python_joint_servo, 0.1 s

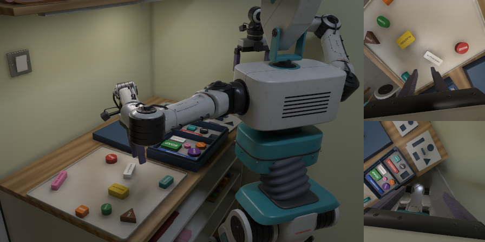R joints 123 24 -90 101 -57 97 -101, 367 -61 1094, 0 0 -100, 0 -100 0, 128. L joints 84 124 -86 129 99 -85 -71, 198 470 892, 1 -13 -99, 97 24 -2, 44. Torso joints 322. Base. Camera -824 678 1523, 85 -31 -42, -33 -94 2
right.servo_j([2.153, 0.418, -1.578, 1.761, -1.001, 1.688, -1.766])
right.gripper.move(0.128)
left.servo_j([1.465, 2.164, -1.506, 2.249, 1.731, -1.490, -1.246])
left.gripper.move(0.044)
torso.move(0.322)
base.move(0.000, 0.000, 0.000)

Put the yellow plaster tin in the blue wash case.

right.servo_j([2.151, 0.418, -1.580, 1.764, -1.004, 1.686, -1.765])
left.servo_j([1.489, 2.286, -1.538, 2.204, 1.718, -1.488, -1.266])
torso.move(0.324)
